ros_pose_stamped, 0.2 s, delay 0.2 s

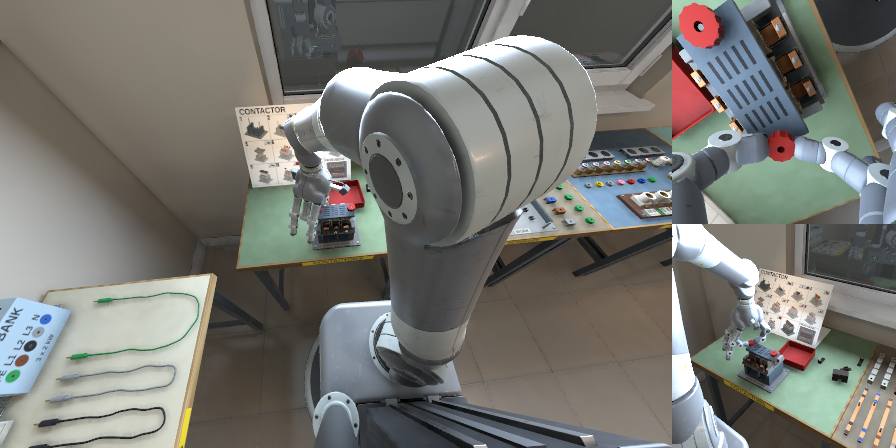R 449 186 132, 0 -1 -100, -87 50 0, 18, tips 0 -24 157, 30 95 176, 0 17 159, -30 95 176. Base. Head -3 56. Camera 11 153 701, 56 -3 -83, -6 -100 0
pose: {position: {x: 0.4486, y: 0.1861, z: 0.1322}, orientation: {x: 0.502, y: -0.865, z: 0.001, w: 0.004}}
gripper: {position: 0.0176}
thumb: {thumb_x: 0.0000, thumb_y: -0.0242, thumb_z: 0.1571}
index: {index_x: 0.0303, index_y: 0.0948, index_z: 0.1762}
middle: {middle_x: 0.0000, middle_y: 0.0167, middle_z: 0.1594}
ring: {ring_x: -0.0303, ring_y: 0.0947, ring_z: 0.1764}
base: {forward: 0.0000, left: 0.0000, turn_left: 0.000}
head: {pan: -0.060, tilt: 0.974}

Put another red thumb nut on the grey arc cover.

pose: {position: {x: 0.4504, y: 0.1860, z: 0.1309}, orientation: {x: 0.122, y: -0.992, z: 0.001, w: 0.008}}
gripper: {position: 0.0027}
thumb: {thumb_x: 0.0000, thumb_y: -0.0202, thumb_z: 0.1561}
index: {index_x: 0.0303, index_y: 0.0951, index_z: 0.1762}
middle: {middle_x: 0.0000, middle_y: 0.0086, middle_z: 0.1564}
ring: {ring_x: -0.0303, ring_y: 0.0955, ring_z: 0.1759}
base: {forward: 0.0001, left: 0.0000, turn_left: 0.000}
